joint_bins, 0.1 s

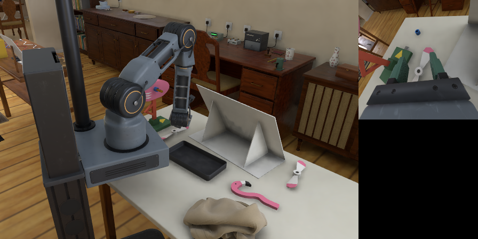R joints -22 54 131 -37 -68 -167, 399 255 881, 43 79 -44, 78 -57 -26, 50. Torso joints 585. Base. Camera -163 -895 1556, 38 79 -47, 90 -43 1

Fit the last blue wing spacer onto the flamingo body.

124 128 124 131 134 128 136 128 128 128 128
